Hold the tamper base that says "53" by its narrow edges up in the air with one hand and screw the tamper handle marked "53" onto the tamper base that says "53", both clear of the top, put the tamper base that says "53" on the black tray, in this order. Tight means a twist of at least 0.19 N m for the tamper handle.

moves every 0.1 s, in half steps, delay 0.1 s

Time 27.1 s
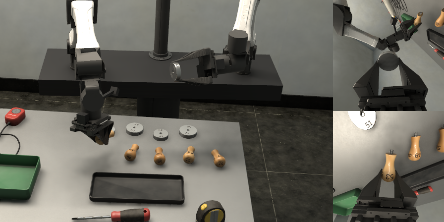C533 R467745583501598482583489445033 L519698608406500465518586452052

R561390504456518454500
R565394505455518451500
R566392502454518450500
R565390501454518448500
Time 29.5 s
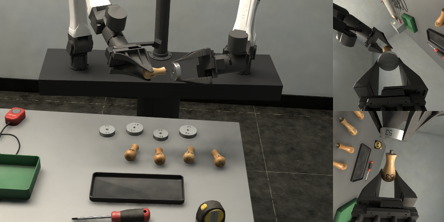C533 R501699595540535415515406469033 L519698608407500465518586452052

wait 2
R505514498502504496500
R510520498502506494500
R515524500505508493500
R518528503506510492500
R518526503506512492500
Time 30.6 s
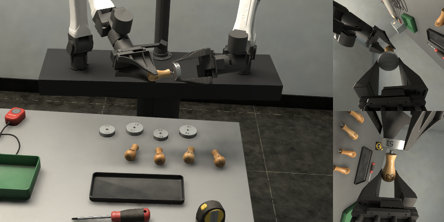C533 R504702596537535414510407466033 L519698608407500465518586452052

hold
hold
hold
hold
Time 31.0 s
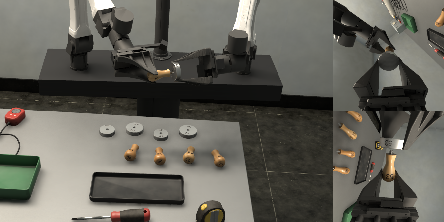C533 R504701596536535414509406466033 L519698608407500465518586452052

R504512500502502496500
R504512500502504494500
R506510500503504493500
R508510501
R507510503502502494500
R509510504502500494500 L499478491
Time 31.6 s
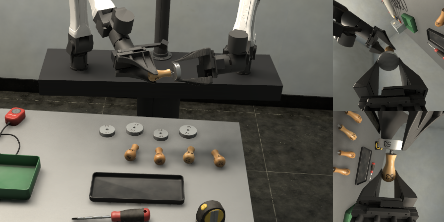C533 R504701596536535414507406465033 L519698608407500465518586452052

R518508510502496494500 L497476492
R528506516501490492500 L495476491
R529506519
hold
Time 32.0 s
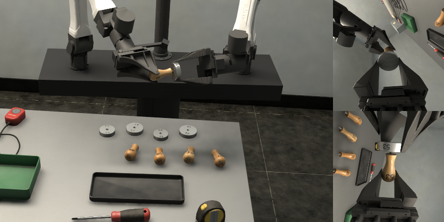C533 R505701597538535414507406465033 L519698608407500464518586453052

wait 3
L497474492451500488500
L496472494408498472500
L496470494364496456500
L497466497334494446500
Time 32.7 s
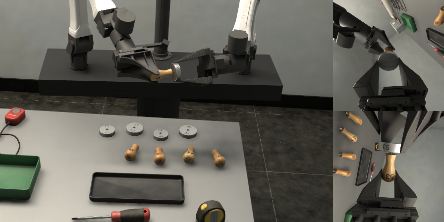C533 R505702597537535414507407465033 L519699608406500465521579442052

L499462497316492443500
L499462497308490442500
R520500510500492494500 L497460497302492439500
R516500509 L496456494300492439500
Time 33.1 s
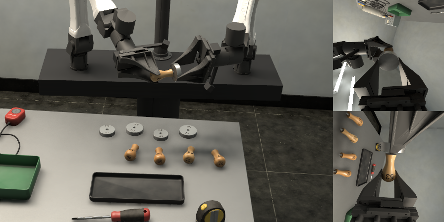C533 R506702597538535415507407465033 L519699609406500465535519408052

R504500500500500494500 L497452492297490437500
R492502492500506496500 L497446492302490439500
R480504485502512496500 L499434497334492452500
R470506479501516498500 L499422502372494468500
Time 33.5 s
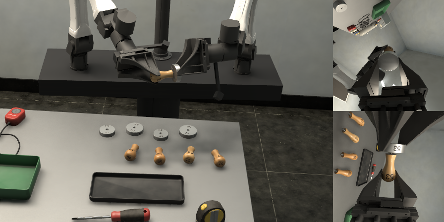C533 R506703597538536415509407465033 L518701609406499465529443423052

R472502480499516497500 L502416505410494482500
hold
R475504483
hold
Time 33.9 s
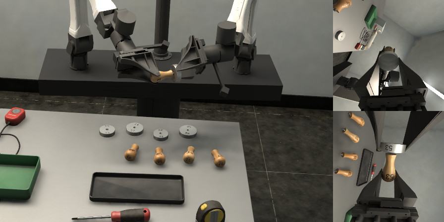C533 R505703597537535414508407465033 L518700609406501465521420444052

R472510484503516499500
hold
hold
R472512484503516499527
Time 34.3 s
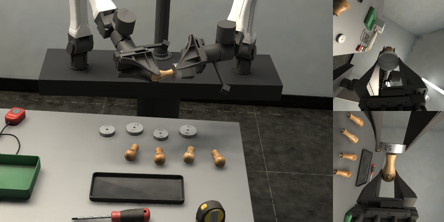C533 R505702597537535414507406466033 L518699609407501464520418447052

hold
hold
hold
R490516498502498501512
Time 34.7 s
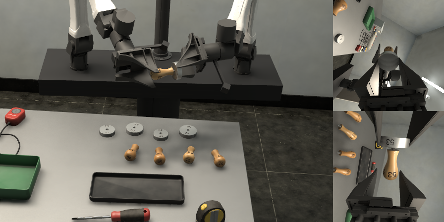C533 R503702595534534412506406465060 L519698609407500464520417448052

R497522507497482503500 L498438504
R489524506490466504500
R474526504482454506500
R466520503474446506500
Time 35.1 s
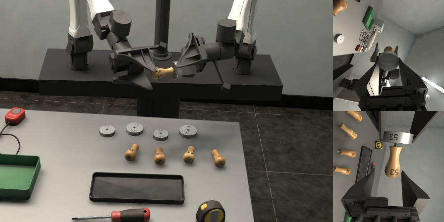C533 R501704595539533414508406467072 L519698609407500464520417448052

R469512507468440504500
R486502522464436504500 L501434503476500510500
R506492542462432504500 L503426499483502510500
R519486558460432503500 L505424498492504514500
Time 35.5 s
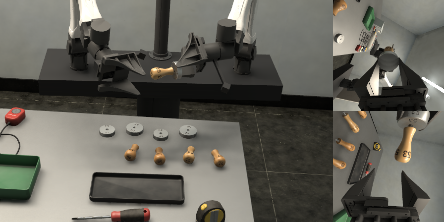C533 R494706593553526419515403478072 L518698609407500464520417448052

R524484566460432503500 L504424500504506517500
R522482566457434504500 L502422505515508521500
R520474556455438503500 L502420505523508523500
R516470550455440503500 L503420508530508526500
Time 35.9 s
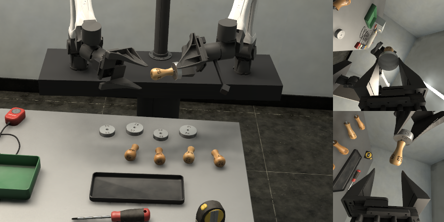C533 R496702599573514433518402499072 L519699610406501465522423440052

R514470549454442502500 L502422512534510527500
R513472551454440502500 L500434511539510525500
R513470553451440503500 L499450508544510525500
R510472554451438503500 L498460506546508524500
